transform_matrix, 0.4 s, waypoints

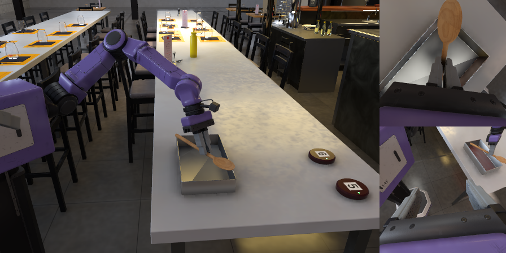R 387 -67 309, -24 77 -60, 85 46 26, 94. L 586 444 98, 43 -9 -90, -22 -97 0, 10. Camera 1109 -267 601, -58 70 -43, 77 64 0
right matrix: -0.471 0.850 -0.236 0.387 0.446 0.460 0.768 -0.067 0.761 0.256 -0.596 0.309; gripper: 0.094
left matrix: 0.876 -0.223 0.428 0.586 -0.203 -0.975 -0.094 0.444 0.438 -0.005 -0.899 0.098; gripper: 0.010

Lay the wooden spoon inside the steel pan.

right matrix: -0.471 0.850 -0.235 0.387 0.447 0.460 0.767 -0.068 0.760 0.256 -0.597 0.309
left matrix: 0.834 -0.376 0.404 0.565 -0.337 -0.927 -0.165 0.469 0.436 0.001 -0.900 0.083; gripper: 0.000
